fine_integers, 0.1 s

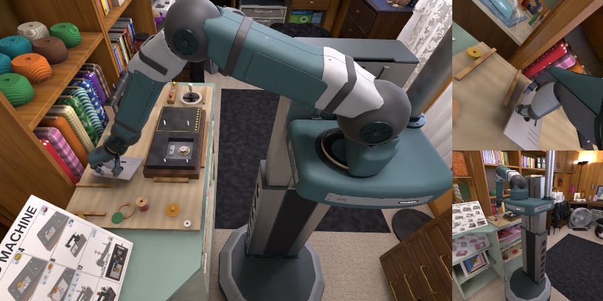R -69 -641 934, -6 -2 -100, -15 -99 2, 18, tips 16 25 124, 16 72 125, 7 45 62. Base. Camera 411 -262 1606, -66 1 -75, -2 100 2
-6868,-64060,93443,31118,-2345,-841,1806,1626,2534,12424,1622,7176,12543,664,4504,6238,0,0,0

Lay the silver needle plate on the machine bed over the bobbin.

-6944,-64285,93626,31016,-2888,-563,297,1884,5311,11431,1934,4409,11568,664,4506,6228,2,0,0
